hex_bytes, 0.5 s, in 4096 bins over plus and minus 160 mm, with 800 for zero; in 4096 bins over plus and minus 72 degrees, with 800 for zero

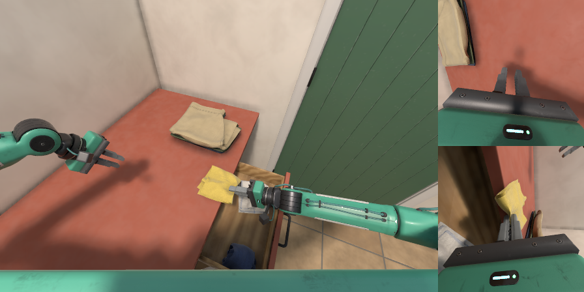R 53 616 325, -88 31 36, -29 -95 12, 3. L -338 471 352, 39 87 31, -55 49 -68, 17. Base. Head 0 48. Camera 1444, 0 75 67, 100 0 0

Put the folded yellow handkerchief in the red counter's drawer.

7F884478C8677FF800FFF800800800800800800D8F800800800800800
